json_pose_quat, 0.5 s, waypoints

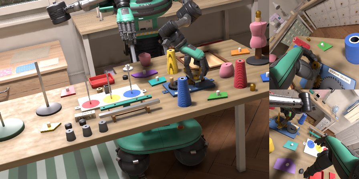R 452 -96 205, 1 -1 -100, 100 0 1, 96, tips 15 -12 123, 21 106 124, 4 106 125, -13 107 122, -28 104 102. L 666 129 65, 1 -1 -100, -46 -89 0, 23, tips 16 -27 125, 24 -65 125, 6 -66 125, -10 -43 56, -22 -42 51. Camera 2001 -187 671, -91 4 -42, 11 98 -14
{"right": {"position": [0.452, -0.096, 0.205], "rotation": [0.006, 0.708, 0.706, 0.003], "gripper": 0.096, "thumb": [0.015, -0.012, 0.123], "index": [0.021, 0.106, 0.124], "middle": [0.004, 0.106, 0.125], "ring": [-0.013, 0.107, 0.122], "little": [-0.028, 0.104, 0.102]}, "left": {"position": [0.666, 0.129, 0.065], "rotation": [0.002, 0.971, -0.237, 0.005], "gripper": 0.023, "thumb": [0.016, -0.027, 0.125], "index": [0.024, -0.065, 0.125], "middle": [0.006, -0.066, 0.125], "ring": [-0.010, -0.043, 0.056], "little": [-0.022, -0.042, 0.051]}}

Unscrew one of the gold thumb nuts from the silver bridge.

{"right": {"position": [0.452, -0.095, 0.205], "rotation": [0.007, 0.709, 0.706, 0.002]}, "left": {"position": [0.663, 0.130, 0.064], "rotation": [0.000, 0.723, -0.691, 0.001], "gripper": 0.031, "thumb": [0.015, -0.023, 0.124], "index": [0.024, -0.071, 0.125], "middle": [0.006, -0.069, 0.125], "ring": [-0.010, -0.044, 0.055], "little": [-0.021, -0.042, 0.051]}}
